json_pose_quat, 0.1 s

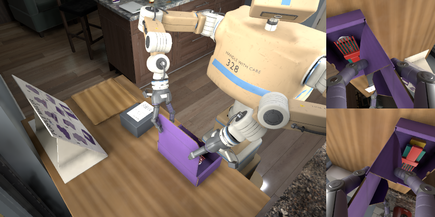R 486 -57 178, 25 46 -85, -94 -11 -33, 36, tips 0 -22 146, 0 31 147. L 484 105 177, 26 -45 -85, 94 -8 33, 36, tips 0 23 146, 0 -29 147. Base. Camera 851 359 830, -46 -54 -71, -76 65 1
{"right": {"position": [0.486, -0.057, 0.178], "rotation": [0.265, -0.742, 0.613, 0.050], "gripper": 0.036, "thumb": [0.000, -0.022, 0.146], "index": [0.000, 0.031, 0.147]}, "left": {"position": [0.484, 0.105, 0.177], "rotation": [0.266, 0.732, 0.626, -0.047], "gripper": 0.036, "thumb": [0.000, 0.023, 0.146], "index": [0.000, -0.029, 0.147]}, "base": [0.000, 0.000, 0.000]}

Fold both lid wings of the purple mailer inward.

{"right": {"position": [0.487, -0.053, 0.178], "rotation": [0.263, -0.700, 0.661, 0.067], "gripper": 0.027, "thumb": [0.000, -0.018, 0.146], "index": [0.000, 0.022, 0.145]}, "left": {"position": [0.485, 0.100, 0.177], "rotation": [0.264, 0.688, 0.673, -0.065], "gripper": 0.031, "thumb": [0.000, 0.019, 0.146], "index": [0.000, -0.028, 0.147]}}
